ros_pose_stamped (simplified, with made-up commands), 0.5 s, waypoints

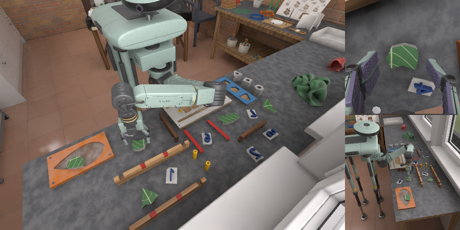R 493 -274 63, 0 -1 -100, -35 -94 0, 78. Base. Camera 892 -334 638, -57 34 -75, 54 84 -2
pose: {position: {x: 0.4931, y: -0.2744, z: 0.0630}, orientation: {x: 0.984, y: -0.176, z: 0.003, w: 0.002}}
gripper: {position: 0.0784}
base: {forward: 0.0000, left: 0.0000, turn_left: 0.000}

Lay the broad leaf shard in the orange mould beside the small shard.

pose: {position: {x: 0.4932, y: -0.2730, z: 0.0259}, orientation: {x: 0.984, y: -0.180, z: 0.000, w: 0.000}}
base: {forward: -0.0002, left: 0.0002, turn_left: 0.000}
